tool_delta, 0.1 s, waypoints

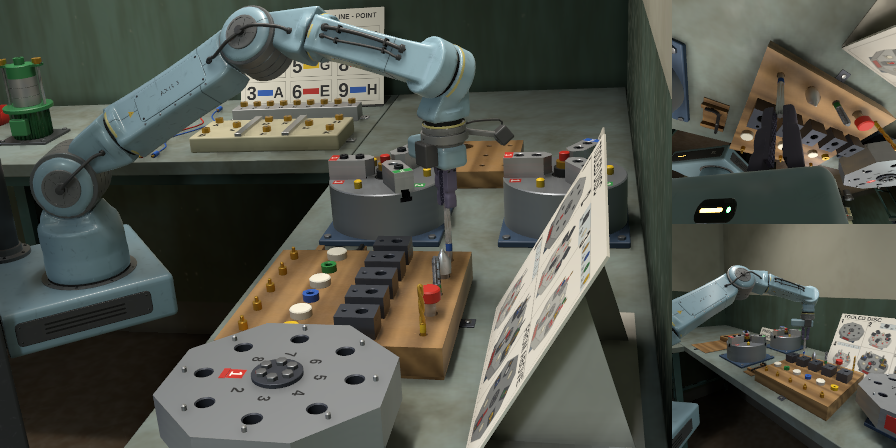R 125 478 1367, 1 100 0, 44 0 -90, 9. Base. Camera 622, -3 35 94, 100 9 0

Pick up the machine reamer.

R499500488500500500491 B500500500
